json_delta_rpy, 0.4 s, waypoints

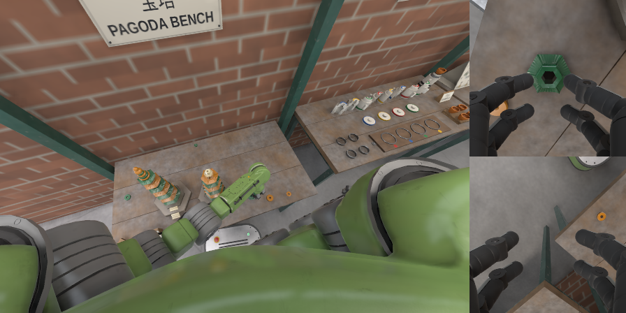R 167 -503 318, 0 0 -100, 58 81 0, 57, tips 18 -37 146, 18 36 147, -18 36 146, -18 -36 147. L 338 -153 80, 0 0 -100, 81 59 0, 29, tips 19 23 146, 18 -22 146, -18 -22 146, -18 22 146. Base. Camera 96 -11 950, 48 -7 -87, -15 -99 0

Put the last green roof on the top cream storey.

{"right": {"position": {"x": 0.4, "y": 0.6, "z": -0.8}, "rotation": {"roll": -0.1, "pitch": 0.1, "yaw": 0.8}, "grip": 0.46, "index": {"index_x": 0.0, "index_y": 0.1, "index_z": 0.0}, "middle": {"middle_x": 0.0, "middle_y": 0.9, "middle_z": 0.0}, "ring": {"ring_x": 0.0, "ring_y": -1.0, "ring_z": 0.0}}, "left": {"position": {"x": 0.3, "y": 2.0, "z": -48.0}, "rotation": {"roll": -0.2, "pitch": -0.2, "yaw": -0.5}, "grip": 0.18, "thumb": {"thumb_x": 0.0, "thumb_y": -5.0, "thumb_z": 0.0}, "index": {"index_x": 0.0, "index_y": 4.5, "index_z": 0.0}, "middle": {"middle_x": 0.0, "middle_y": 5.0, "middle_z": 0.0}, "ring": {"ring_x": 0.0, "ring_y": -5.0, "ring_z": 0.0}}, "base": {"forward": -0.1, "left": 0.1, "turn_left": 0.0}}
